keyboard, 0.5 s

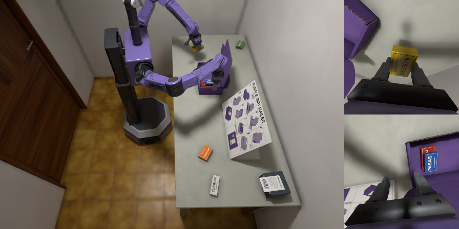R 274 1037 897, 0 100 0, 1 0 100, 66. L 192 1052 1310, 28 94 19, -55 -1 84, 53. Base. Camera 1193, -1 85 53, 100 1 0

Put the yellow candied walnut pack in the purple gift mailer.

L> d50 f7 s111 e19 x8
